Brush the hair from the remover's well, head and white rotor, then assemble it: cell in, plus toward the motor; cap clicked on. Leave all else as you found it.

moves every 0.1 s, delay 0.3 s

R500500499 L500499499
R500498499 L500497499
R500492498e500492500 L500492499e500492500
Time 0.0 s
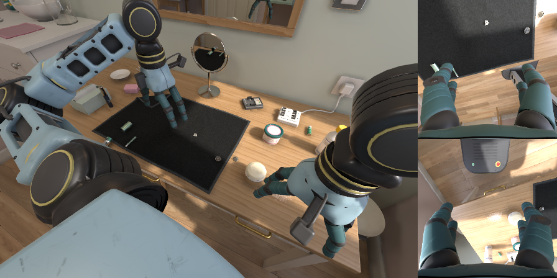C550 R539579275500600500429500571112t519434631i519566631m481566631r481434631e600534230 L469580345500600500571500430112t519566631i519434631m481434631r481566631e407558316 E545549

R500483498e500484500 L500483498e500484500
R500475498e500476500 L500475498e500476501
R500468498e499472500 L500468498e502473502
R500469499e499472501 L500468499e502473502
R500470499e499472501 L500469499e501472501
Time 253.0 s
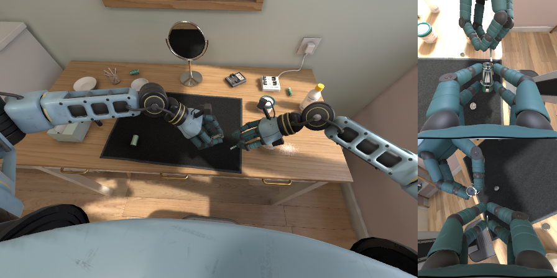C561 R524618315424565508539536584000t519493631i519506630m481508631r481492631e616580253 L505617316570571493491500400014t519515630i519485630m481483630r481516630e397563291 E506560

R493509498509492499500
hold
hold
hold
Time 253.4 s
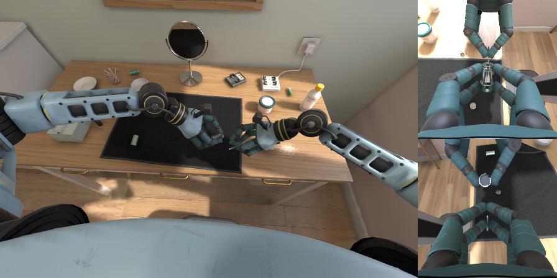C561 R522623314423564508513503599000t519493631i519506630m481508631r481492631e615582252 L505617316570571493491500400014t519515630i519485630m481483630r481516630e397563291 E506560

hold
B502500504
B507499514
R499500500 B514498529
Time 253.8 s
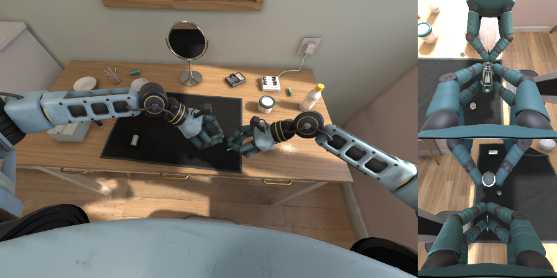C561 R521624314423564508510500600000t519493631i519506630m481508631r481492631e614583253 L505617316570571493491500400014t519515630i519485630m481483630r481516630e397563291 E506560

B522497543
B529497555
B534497565
Lm500529485 B536497571
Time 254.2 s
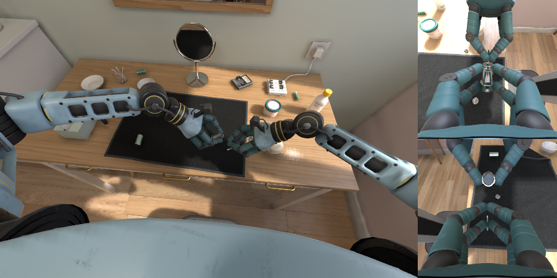C560 R520624319423564506508500600000t519493631i519506630m481508631r481492631e615583257 L504617320570572495493500400014t519515630i519485630m481483630r481516630e397563295 E506560

R499499499 B537496573
R499499498500500500500 B536496572
B534497568
B530498559
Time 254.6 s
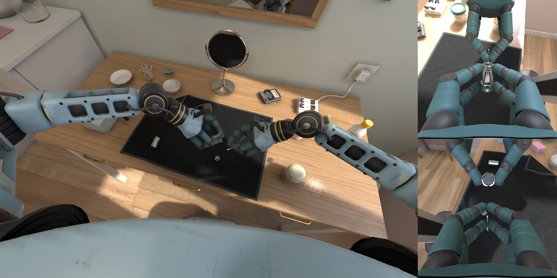C560 R518627323423564503505500600000t519493631i519506630m481508631r481492631e614586267 L502620324570571497496499400014t519515630i519485630m481483630r481516630e395566294 E506560

B524498548
B517498535
B510498520
hold
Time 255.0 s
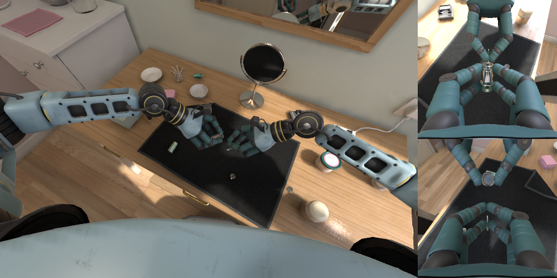C560 R520627322423564505507501600000t519493631i519506630m481508631r481492631e615586263 L504620323570571495494499400014t519515630i519485630m481483630r481516630e397565295 E506560

hold
hold
hold
hold
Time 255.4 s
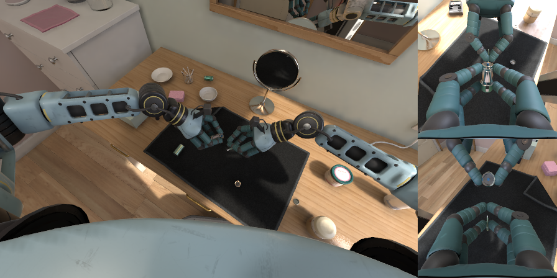C560 R523625318423564508510500599000t519493631i519506630m481508631r481492631e616584256 L507618320570571493491500400014t519515630i519485630m481483630r481516630e398564296 E506560

hold
hold
hold
L494499501495494501500
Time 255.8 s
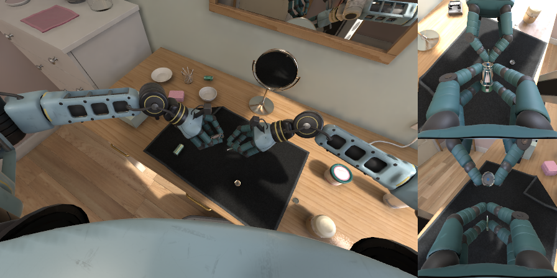C560 R523625318423564508510500599000t519493631i519506630m481508631r481492631e616584257 L507618321570571493491499400014t519515630i519485630m481483630r481516630e398564296 E506560

L487498503489486502500
L478497506481476504500
L470497507476468505500
L466497508472463506500
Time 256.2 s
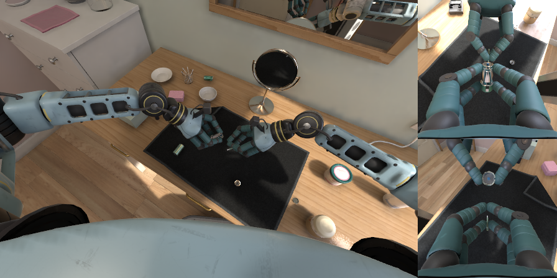C560 R523625318423564508510500599000t519493631i519506630m481508631r481492631e616584257 L506618321569572493494497400014t519515630i519485630m481483630r481516630e398564296 E506560

R499500499499501500500 L464497509470461506500
R495500498494505498500 L465496510469461506500
R489500497488511495500 L465496510469461506500
R480501496479518491500 L465496510470460505500
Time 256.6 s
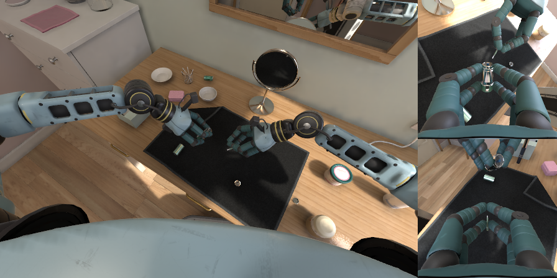C560 R522625318423564508511501599000t519493631i519506630m481508631r481492631e616584257 L494617324566575499536467413014t519515630i519485630m481483630r481516630e391561290 E506560

R474501495472524488500 L464497509471459505500
R470502495468528486500 L464497509472458504500
R469501495466531486500 L464496510473458503500e489490484
R469502495465531486500 L464496510474458503500e490489485
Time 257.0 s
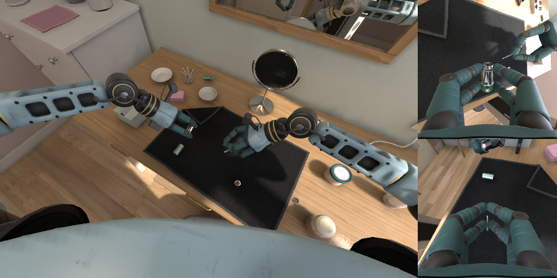C560 R518626318428569507524515596000t519493631i519506630m481508631r481492631e614585260 L484616328562578500567447448014t519515630i519485630m481483630r481516630e388559286 E506560

R469502494465532485500 L465496510475457503500
R469502494468533484500 L465496510474457503500
R468502494471534483500 L465497509474457503500
R468502494474536481500 L465496510475457502500
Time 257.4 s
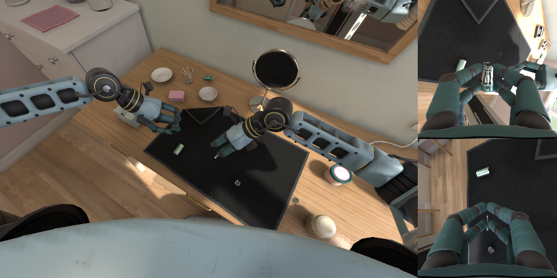C560 R507627316443582497562545565000t519493631i519506630m481508631r481492631e601589274 L470615332557582505581443511014t519515630i519485630m481483630r481516630e383555279 E506560

R468502494477538480500 L465496509476456501500
R469502494479538478500 L465496509477455500500
R471502494481536479500 L467497509479457500500
R480501495487526485500 L477497506486469500500
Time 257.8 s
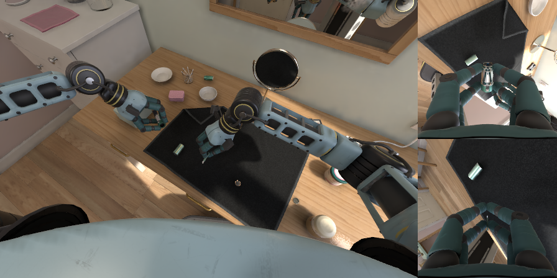C560 R498628314457590489586544525000t519493631i519506630m481508631r481492631e590589282 L460614335552585508567454558014t519515630i519485630m481483630r481516630e381553275 E506560

R489500497493515492500
hold
L501499499
hold
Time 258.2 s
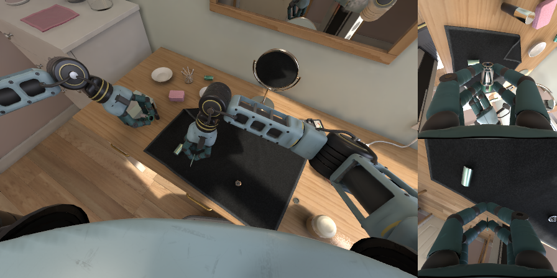C560 R490629313472595484595525483000t519493631i519506630m481508631r481492631e575589289 L450614338548587511533470589014t519515630i519485630m481483630r481516630e380553270 E506560

hold
hold
hold
R502499499
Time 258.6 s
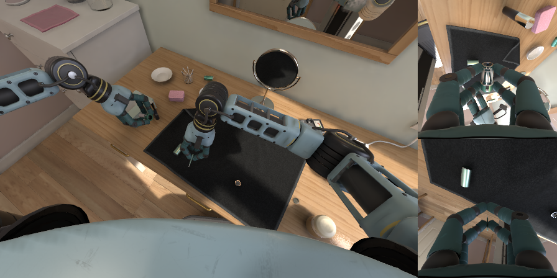C560 R489629313473595483595523480000t519493631i519506630m481508631r481492631e573588290 L449613338548587512531471590014t519515630i519485630m481483630r481516630e379553270 E506560

hold
hold
hold
R491501497494512493500 L489498502493485500500
R482504496487523486500 L478497506486470499500
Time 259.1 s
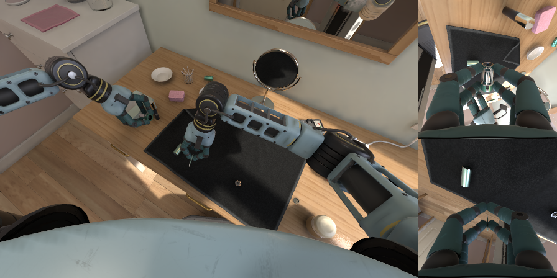C560 R489629313473595483595524480000t519493631i519506630m481508631r481492631e573588290 L449613338548587512531471590014t519515630i519485630m481483630r481516630e379553270 E506560

R478509495485527484500 L468496509481459499500
R481515496488523486500 L466496509480456499500
R489520497493514492500 L471497508483462500500
R496523498 L479497506487470500500
